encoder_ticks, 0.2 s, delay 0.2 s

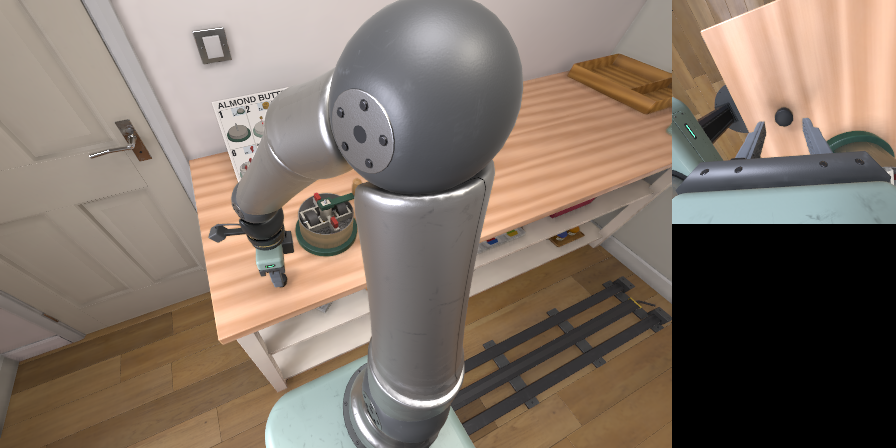R joints -3 8 16 134 -4 38 -56, 364 105 59, 0 0 -100, 98 -22 0, 52. Torso joints 469. Camera 3 120 628, 58 -25 -77, -40 -92 0
2016,2140,2232,3575,2006,2480,1415,52,469

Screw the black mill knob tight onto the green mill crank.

2008,2184,2224,3590,1981,2424,1438,52,469
